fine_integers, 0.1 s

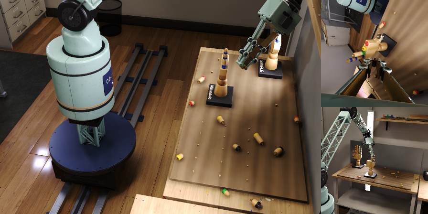R 754 -188 194, -49 -46 -74, 71 27 -64, 16. Base. Camera 690 -1370 917, -16 75 -64, 98 21 0
75399,-18766,19419,-14621,-23474,10308,1581,0,0,0

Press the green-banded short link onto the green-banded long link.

74546,-18131,21319,-10222,-24139,11544,5,0,13,0
